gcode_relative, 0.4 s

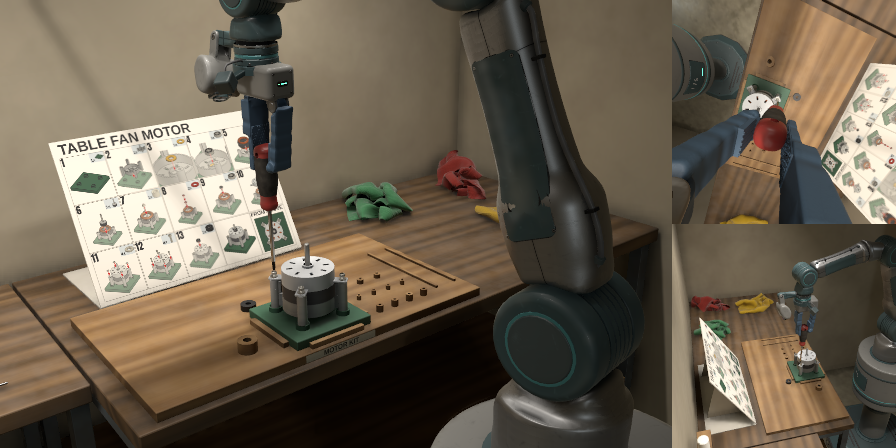R 535 100 275, 2 -1 -100, 99 12 2, 31. Base. Camera -441 611 579, 78 -51 -35, -56 -83 -2

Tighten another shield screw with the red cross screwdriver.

G91 G1 X-6.5 Y-11.3 Z-0.9 A0.5 B0.4 C-50.4 S22.4
